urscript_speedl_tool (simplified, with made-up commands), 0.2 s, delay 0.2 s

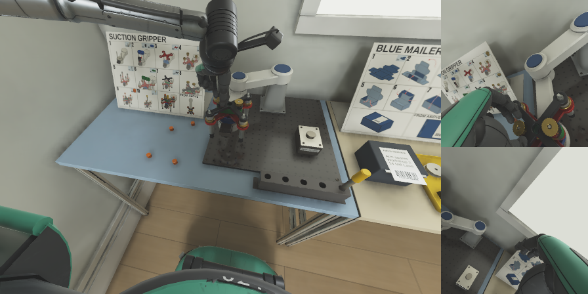R 289 -16 289, 1 100 0, 19 0 98, 96, tips 15 -12 123, 21 106 124, 4 106 125, -13 107 122, -28 104 102. L -9 288 398, 1 100 0, 23 0 -97, 27, tips 15 -26 124, 24 -68 126, 6 -68 125, -10 -40 66, -21 -39 60. Base. Head 11 45. Camera 481, -2 80 60, 100 3 0

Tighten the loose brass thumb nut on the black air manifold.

right: speedl(in_tool([0.000, 0.000, 0.000, 0.00, 0.00, 0.00]), a=5)
right: rq_move(0)
right: set_thumb([0.000, 0.000, 0.000])
right: set_index([0.000, 0.000, 0.000])
right: set_middle([0.000, 0.000, 0.000])
right: set_ring([0.000, 0.000, 0.000])
right: set_little([0.000, 0.000, 0.000])
left: speedl(in_tool([0.002, 0.004, 0.008, -0.03, 0.01, -1.89]), a=5)
left: rq_move(182)
left: set_thumb([0.000, 0.000, 0.000])
left: set_index([0.000, 0.000, 0.000])
left: set_middle([0.000, 0.000, 0.000])
left: set_ring([0.000, 0.000, 0.000])
left: set_little([0.000, 0.000, 0.000])
set_base([0.000, 0.000, 0.00])
set_head([0.00, 0.00])
